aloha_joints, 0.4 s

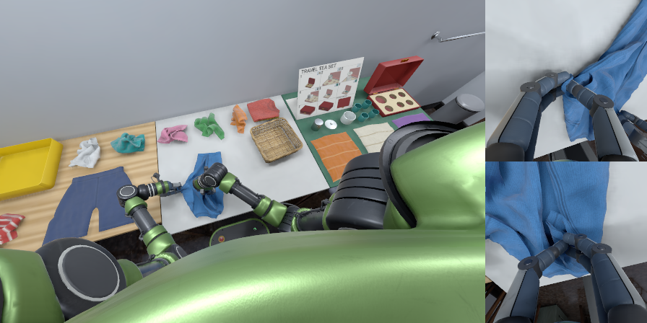R joints -43 -4 104 22 -67 144, 362 89 838, 0 0 -100, -24 -97 0, 0, tips 0 -6 146, 12 4 148, -12 4 147. L joints 29 -5 93 62 -102 74, 427 243 808, 17 -37 -91, 14 -91 39, 0, tips 0 4 145, 12 -4 147, -12 -4 147. Torso joints 673. Base. Camera 92 -16 1658, 42 -12 -90, -27 -96 0
[0.513, -0.096, 1.621, 1.084, -1.784, 1.290, 0.00, 0.000, 0.004, 0.145, 0.012, -0.004, 0.147, -0.012, -0.004, 0.147, -0.744, -0.067, 1.815, 0.390, -1.164, 2.511, 0.00, 0.000, -0.006, 0.146, 0.012, 0.004, 0.148, -0.012, 0.004, 0.147, 0.673, 0.000, 0.000, 0.000]

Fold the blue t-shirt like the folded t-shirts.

[0.513, -0.096, 1.621, 1.084, -1.784, 1.289, 0.00, 0.000, -0.023, 0.128, 0.012, 0.020, 0.134, -0.012, 0.017, 0.134, -0.697, -0.091, 1.942, 0.414, -1.285, 2.489, 0.00, 0.000, 0.024, 0.127, 0.012, -0.021, 0.133, -0.012, -0.018, 0.134, 0.673, 0.000, 0.000, 0.000]
